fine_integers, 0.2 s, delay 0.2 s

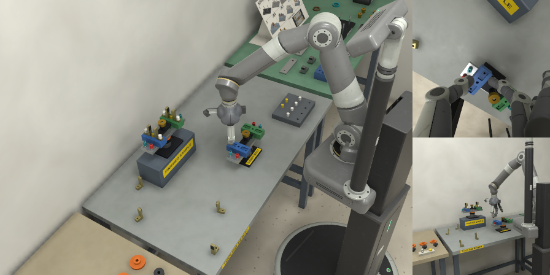R 490 196 166, 1 0 -100, 72 -69 1, 30, tips 0 -28 176, 30 125 157, 0 25 178, -30 125 157. Base. Camera -455 1213 1494, 53 -49 -69, -72 -69 -6
49006,19627,16615,28842,12342,61,2971,0,-2765,17605,3034,12467,15665,0,2536,17803,-3034,12477,15697,0,0,0

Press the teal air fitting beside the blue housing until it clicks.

49437,21680,14564,24442,19672,53,2981,0,-2753,17619,3034,12425,15718,0,2513,17812,-3034,12473,15713,0,-3,0
